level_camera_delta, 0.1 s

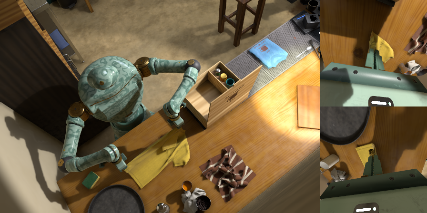R -432 1489 360, 9 99 -11, -59 14 80, 4. L -114 1492 592, 8 99 -12, 58 -14 -80, 3. Base. Camera 1650, -13 89 44, 99 15 0

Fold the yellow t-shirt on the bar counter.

R491516512502499501497 L491516514501500501497 B500500500
